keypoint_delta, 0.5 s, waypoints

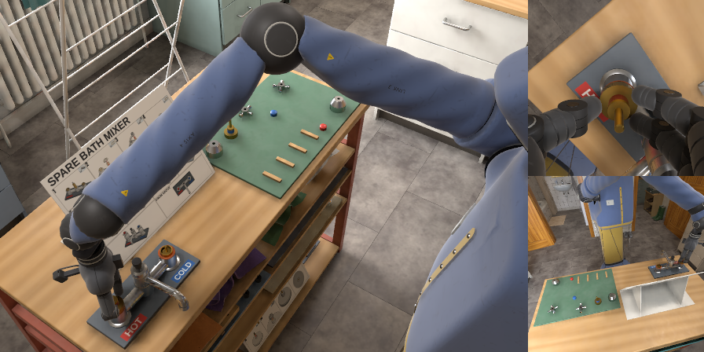R -347 1093 618, 0 100 0, -27 0 96, 28, tips 0 -26 177, 15 25 179, -15 25 178. Base. Camera 1192, -1 74 67, 100 1 0

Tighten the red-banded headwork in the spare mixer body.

R502500499511500511489500491i500500500m500500500 B500500500
